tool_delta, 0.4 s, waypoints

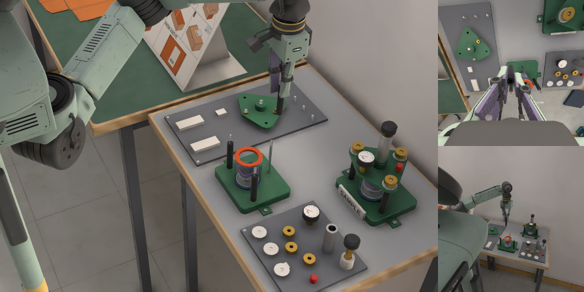R 138 799 1012, 0 100 0, 38 0 -92, 11. Base. Camera 1005, 1 69 72, 100 -1 0

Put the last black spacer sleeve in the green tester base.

R461547509500499514497 B500500500
